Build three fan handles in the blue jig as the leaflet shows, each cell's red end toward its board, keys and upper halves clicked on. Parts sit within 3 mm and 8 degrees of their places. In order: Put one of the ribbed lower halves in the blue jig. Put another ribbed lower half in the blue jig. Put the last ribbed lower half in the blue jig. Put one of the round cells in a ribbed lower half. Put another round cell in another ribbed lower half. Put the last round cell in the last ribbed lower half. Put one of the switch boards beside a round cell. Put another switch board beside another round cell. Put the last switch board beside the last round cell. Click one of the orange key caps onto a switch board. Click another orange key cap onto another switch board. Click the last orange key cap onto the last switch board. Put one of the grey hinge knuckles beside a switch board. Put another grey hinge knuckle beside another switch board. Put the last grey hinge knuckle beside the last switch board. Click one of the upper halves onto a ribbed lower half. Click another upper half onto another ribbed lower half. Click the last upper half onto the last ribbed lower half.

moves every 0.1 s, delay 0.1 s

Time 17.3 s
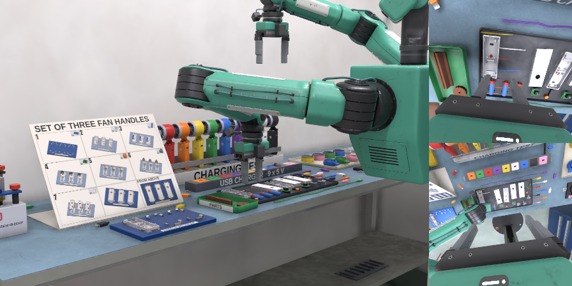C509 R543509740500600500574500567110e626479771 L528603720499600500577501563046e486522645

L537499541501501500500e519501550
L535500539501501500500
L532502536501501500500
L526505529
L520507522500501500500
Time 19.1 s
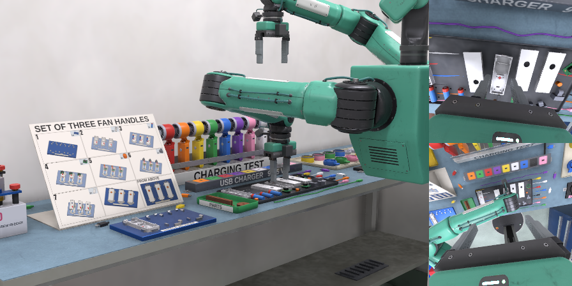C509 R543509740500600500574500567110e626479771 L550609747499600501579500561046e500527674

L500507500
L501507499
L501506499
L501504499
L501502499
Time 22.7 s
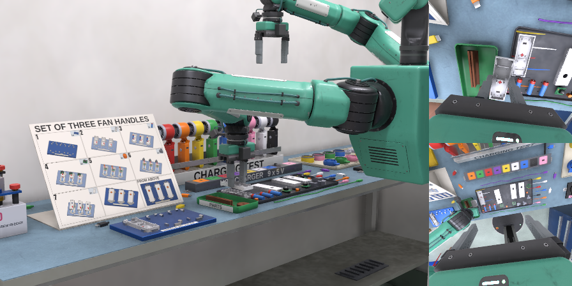C509 R543509740500600500574500567110e626479771 L507602693500600501576500565037e483523608

L468499459499499500500
L467499459
L467499459e511505454
L467499459500499501500e514505454
L468499459e515506459
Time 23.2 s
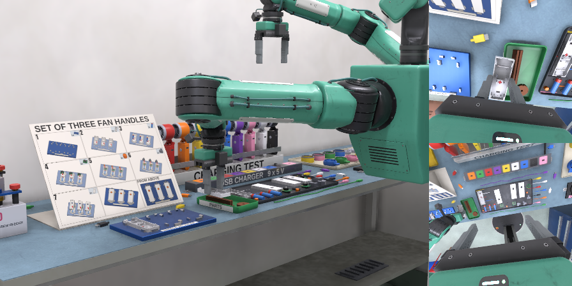C509 R543509740500600500574500567110e626479771 L491602672500600501575500566037e489527581

L468499459499499500500
L467498459499499500500
L467499459
L467498460500499501500
L469501462
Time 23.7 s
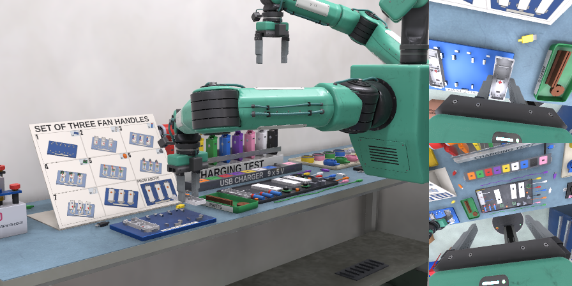C509 R543509740500600500574500567110e626479772 L471602648500600500574500567037e499532562

L472504465500499501500
L477507471
L483509478
L490508486
L494506492500499500500
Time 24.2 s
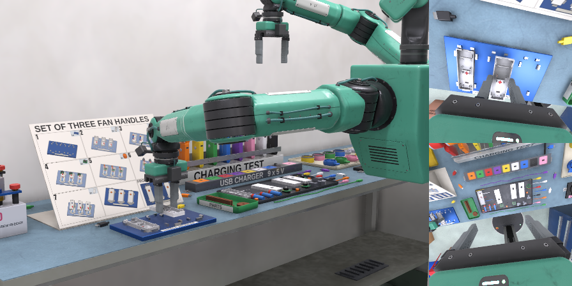C509 R543509740500600500574500567110e626479772 L462606635499600500574500568037e504534554

L498504496
hold
hold
hold
L501499500
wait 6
L502498501
hold
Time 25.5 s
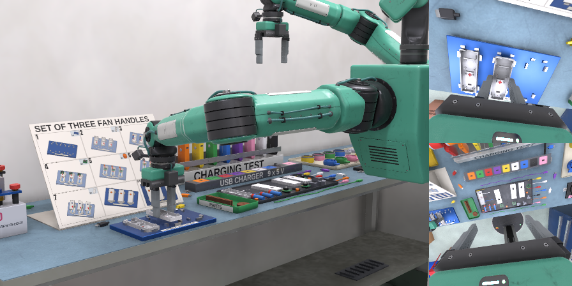C509 R543509740500600500574500567110e626479772 L461607635500600500573500568037e504534554

hold
hold
L501502500
L501504500
L501505500499500501500
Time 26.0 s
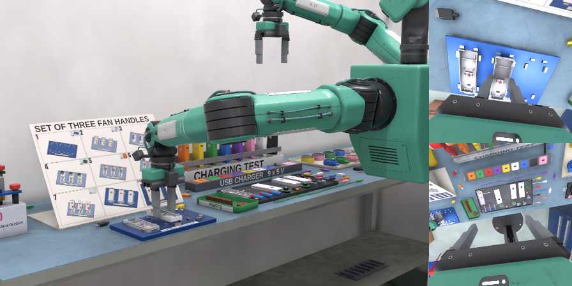C509 R543509740500600500574500567110e626479772 L461608635500600500573500568037e504534555

L501505500
L501503500
L501502500
hold
hold
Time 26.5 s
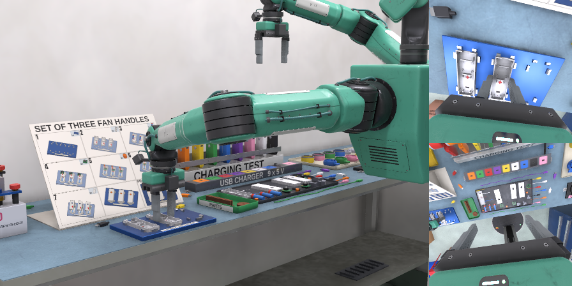C509 R543509740500600500574500567110e626479772 L461611635499600499573501568037e504534555

hold
L501499500500500500510
L501499500500500500509
hold
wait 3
L502495499
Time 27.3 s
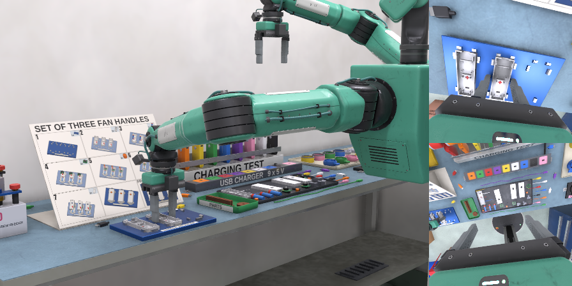C509 R543509740500600500574500567110e626479772 L461611635499600499573501568046e504534555

L502491500
L501487500
L501484501500501500500
L503484504500504500500
L506487508500509500460
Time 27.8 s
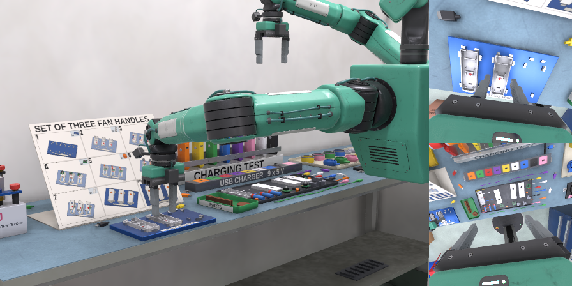C509 R543509740500600500574500567110e626479772 L461605636499600499575501567046e504534555

L510491515500517500460
L514495521500524500460
L517498527500529500475
Re498501498 L519499530500532500500e486493521
L520499532500535500500e485491524
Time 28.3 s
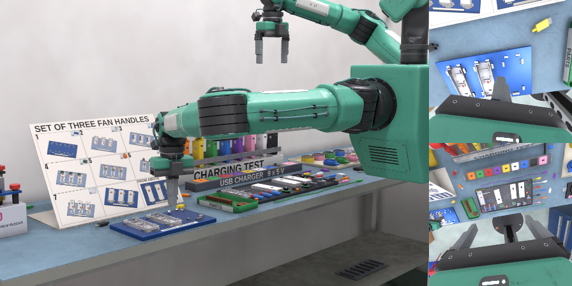C509 R543509740500600500574500567110e627479772 L468603648499600499596501528000e499532561

L519498532500535500500
L520499531500535499500
L520499531500535499500
L519498532501535500500
L520499532501535500500
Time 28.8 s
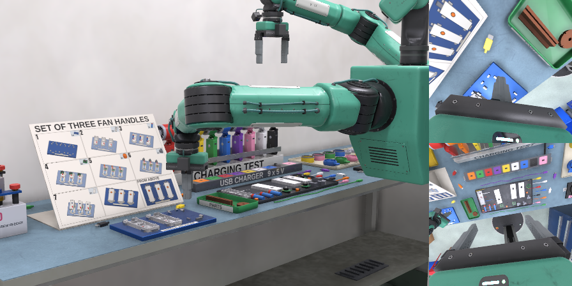C509 R543509740500600500574500567110e627479771 L477603665499600500593501463000e491529575

L520499531500535500500e488491531
L520499531500535500500
L519498532500534500500
L520499532500534500500
L520499532500535500500
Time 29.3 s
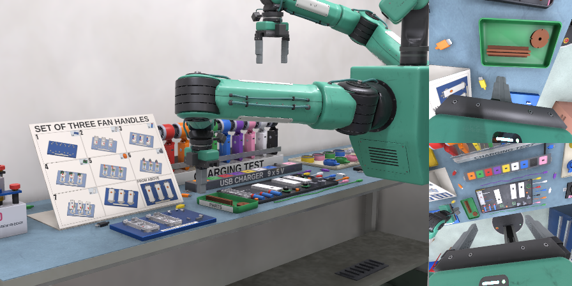C509 R543509740500600500574500567110e627479771 L488603684499600500547500411000e485525592

L520499531501535500500e494495537
L519499531501535500500e495494536
L519498532501535500500
L519499532500535500500
L519499531500535500500
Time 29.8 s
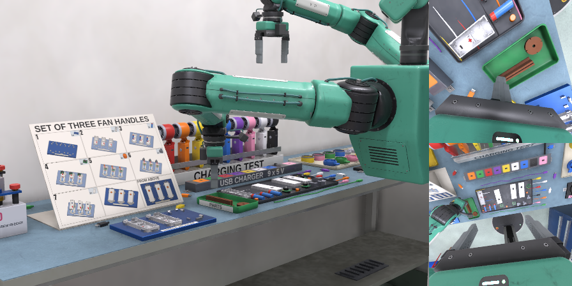C509 R543509740500600500574500567110e627479771 L497603700499600500490500401000e483523611

L519499531500534500500e500497536
L520499531501533500500
L519499530501529500500
L517501527500525500500
L513505522500518500500
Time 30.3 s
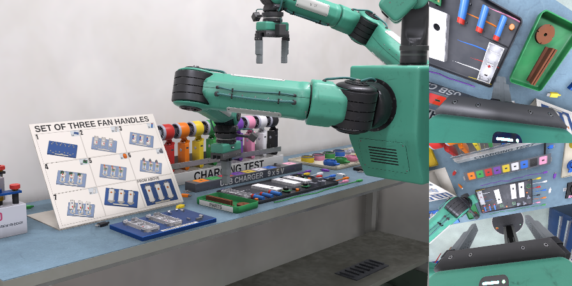C509 R543509740500600500574500567110e626479771 L506603716499600500438500422000e483523629

L511508517500513500500
L508508511501507500500
L505506506501503500500
L503503502
L502501500
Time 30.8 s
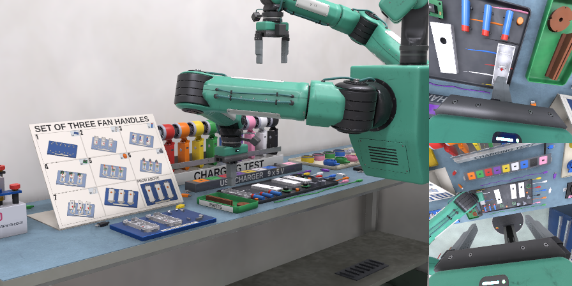C509 R543509740500600500574500567110e626479771 L509607721500600501428500430000e484526636

L501500500
hold
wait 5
L501503499e501499504
L501506499500500501500
L501508499
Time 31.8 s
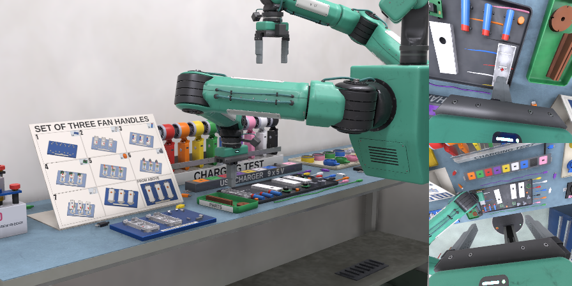C509 R543509740500600500574500567110e626479771 L509608721499600501428500430000e484525636

L501508499
L501507500
L501506500
L501504499
L501502499
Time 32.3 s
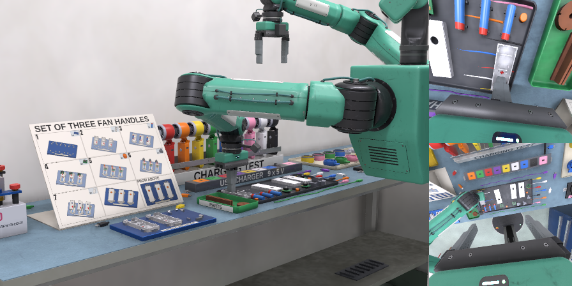C509 R543509740500600500574500567110e626479771 L509612721499600501428500430000e484527637

L501501500
hold
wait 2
L502500501
L503500502
L504500503
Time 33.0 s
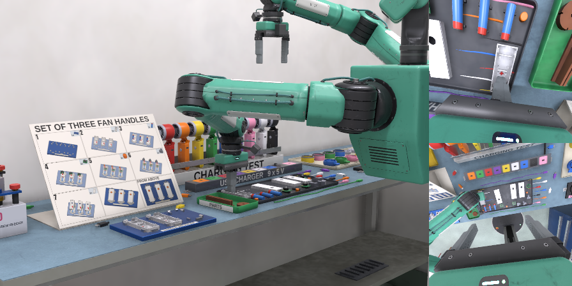C509 R543509740500600500574500567110e626479771 L509613721499600501428500430000e484528637

L505500503
L505500503
L505500502
L504499501
L503497500
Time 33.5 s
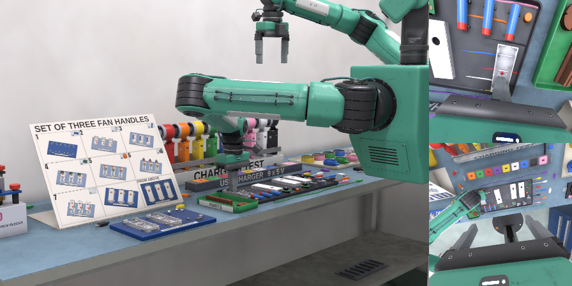C509 R543509740500600500574500567110e626479771 L510613723499600501428500430000e484528638

L501493500
L501490500
L501491500
L501493500
hold
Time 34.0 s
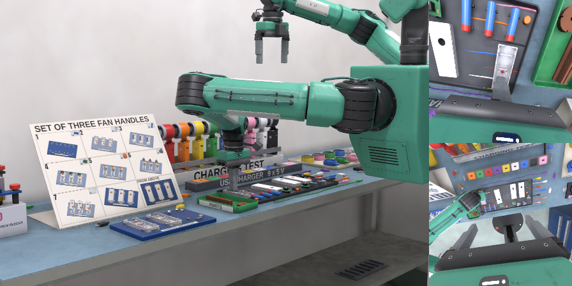C509 R543509740500600500574500567110e626479771 L510610723499600501428500430000e484526638

hold
hold
L501496500
L501492500
L502488500
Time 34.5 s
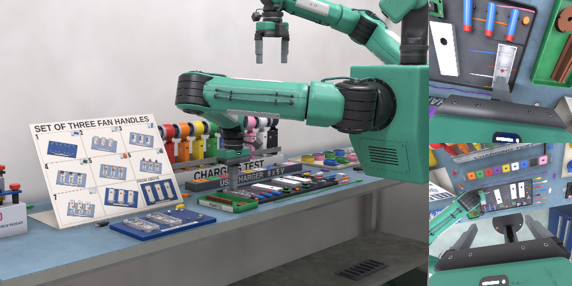C509 R543509740500600500574500567110e626479771 L510607723499600501428500430000e484526638

L502486499
L502487498
L504490496500500500540e501493500
L506495494500500500540
L507499493500500500540
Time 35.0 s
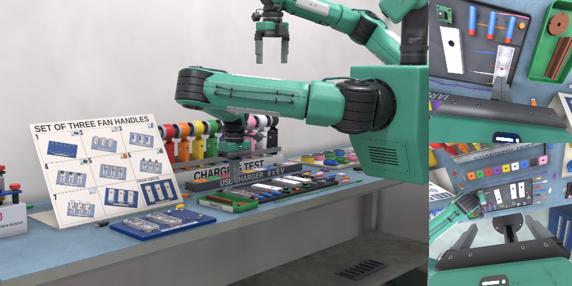C509 R543509740500600500574500567110e626479771 L512603721499600501428500430021e484522636

L507504493500500500523
L507507493
L506508494
L504507497
L502504499
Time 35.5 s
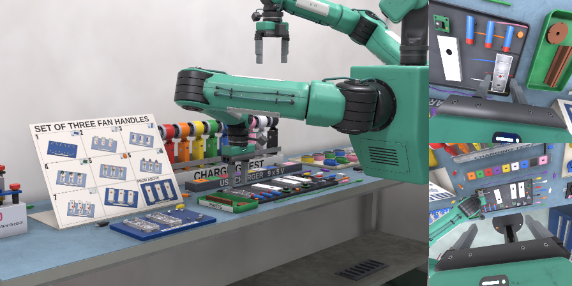C509 R543509740500600500574500567110e626479771 L514606718499600501428500430044e484524635

hold
L501500499
hold
hold
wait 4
L501502500
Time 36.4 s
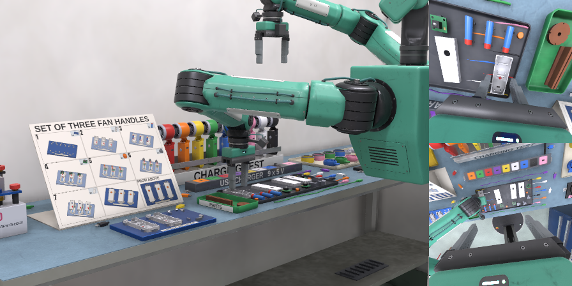C509 R543509740500600500574500567110e626479771 L514607718499600501428500430044e484525635

L501505500
L502507500
L502508500
L501507500
L501505500
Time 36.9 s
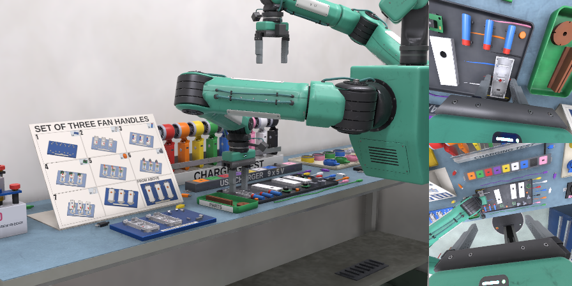C509 R543509740500600500574500567110e626479771 L514611718499600501428500430044e484527635

L501503500
L501502500
hold
hold
hold
L501499499500500500490
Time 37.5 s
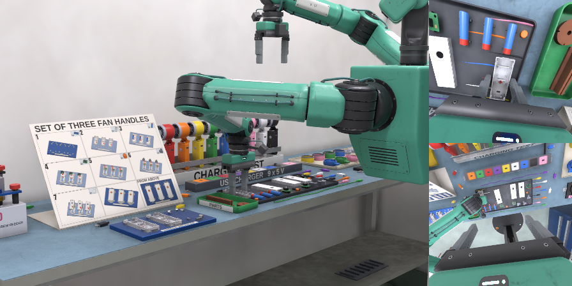C509 R543509740500600500574500567110e626479771 L514612718499600501428500430044e484527636

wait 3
L501499500500500500496
hold
hold
L501496500
L501491500
L501485500
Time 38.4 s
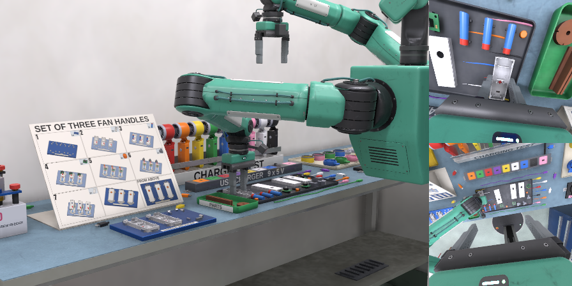C509 R543509740500600500574500567110e626479771 L514611718499600501428500430037e484527635

L501481499500499500500
L500480497500496500500e500490496
L498482493500491500500e500489493
L494487488500484500500
L490492482499477500500
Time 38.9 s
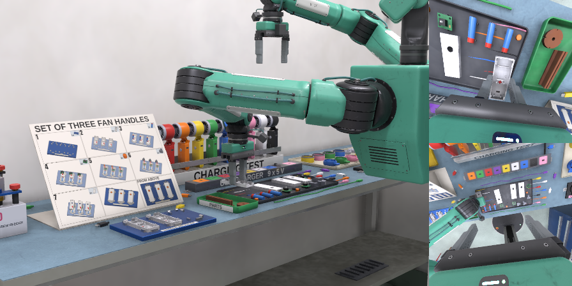C509 R543509740500600500574500567110e626479771 L513602715499600501438500421037e483522630

L488495478499471500500
L487498475499467500500
L486499474500465501500e498500472
L486499473500465501500e499499471
L486499474499465500500e500499473
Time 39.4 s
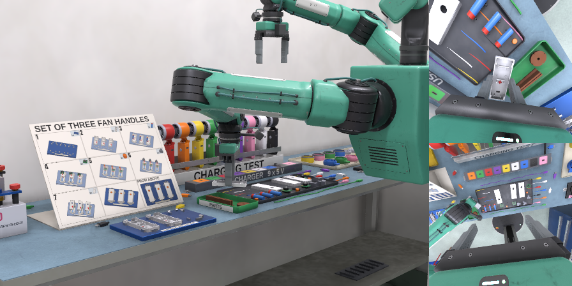C509 R543509740500600500574500567110e626479771 L505601702499600501493501400037e483522616

L486499474499465500500
L486499474500465500500
L486499474500465500500
L486499474499465500500
L486499474499465500500e504503472
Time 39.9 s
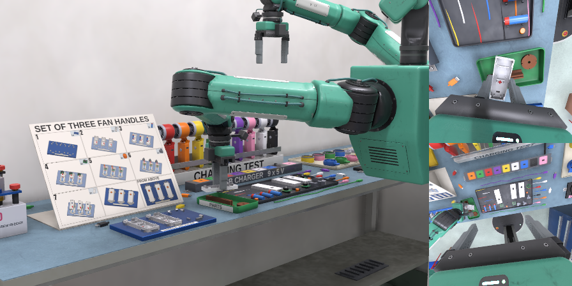C509 R543509740500600500574500567110e627479771 L497601688500600500555500416037e484524599

L487499474500465500500e506501474
L487499474500465501500
L486498474499465501500
L486498474499465500500
L486499474500465500500
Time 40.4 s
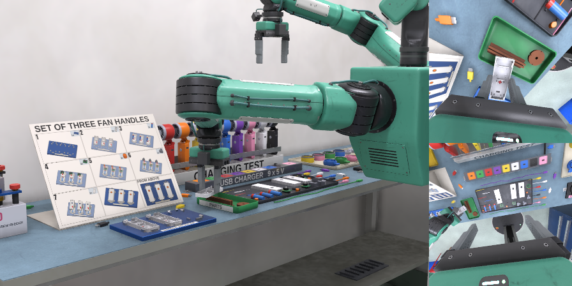C509 R543509740500600500574500567110e626480771 L489601674500600500594500467037e488526584

L486499474500465501500e509504474
L486499474500465501500e510503475
L486499475500465500500e510504476
L486499474499466500500
L486499474499467500500
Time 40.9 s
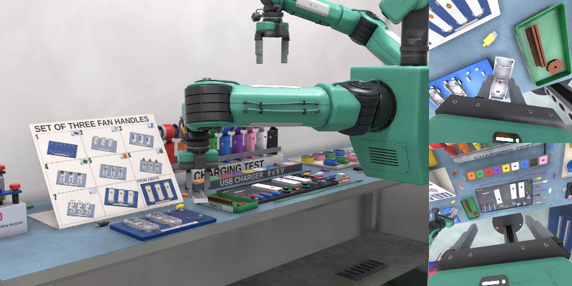C509 R543509740500600500574500567110e627479771 L481601660500600500595500531037e494529570

L487501476500471501500
L488503478500476501500
L491506482500482500500
L493509486500487500500
L496509491500493501500
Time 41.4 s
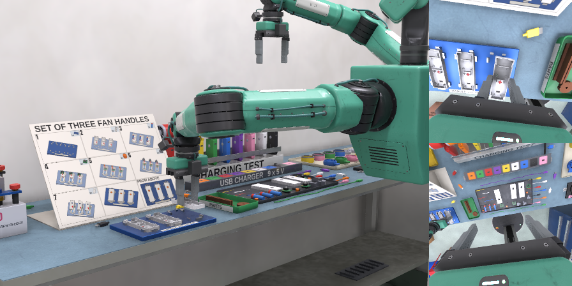C509 R543509740500600500574500567110e627479771 L475605649500600500574500567037e499532561

L499507495500497501500
L500504498500499500500
hold
hold
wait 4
L501502500
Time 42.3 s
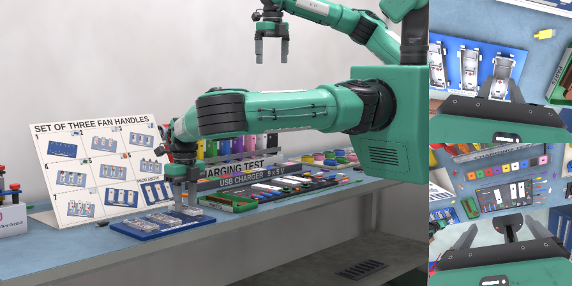C509 R543509740500600500574500567110e627479771 L475607648500600500573500568037e500533560

L501505500
L501506500
L501505500
L502503500
L502502500
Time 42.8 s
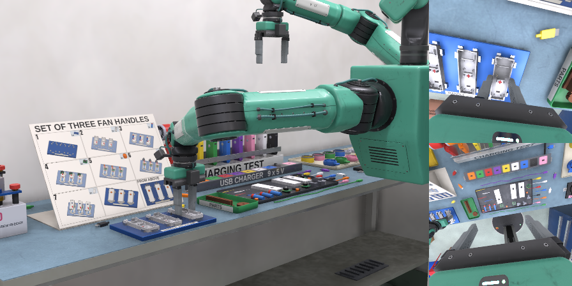C509 R543509740500600500574500567110e627479771 L475610648500600500573500568037e499533561

hold
L501499500
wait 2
L501499500500500500510
L501499500500500500509
hold
